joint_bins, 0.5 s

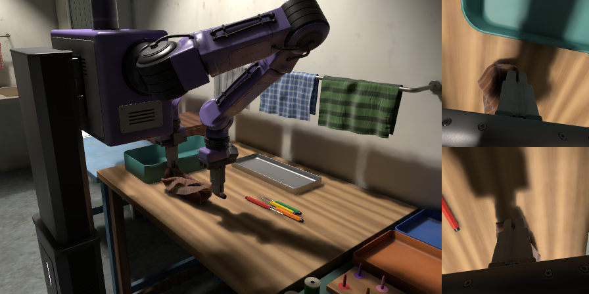R joints 116 35 32 143 -97 -56 31, 266 -157 85, 0 0 -100, -100 1 0, 3. L joints 56 46 89 137 -91 -108 35, 273 100 82, 0 0 -100, 100 -1 0, 3. Torso joints 822. Base. Camera -330 -939 536, 58 75 -32, 79 -62 -1

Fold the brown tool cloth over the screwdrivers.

132 136 119 130 124 130 121 10 128 128 128 128 128 128 128 9 128 128 128 128
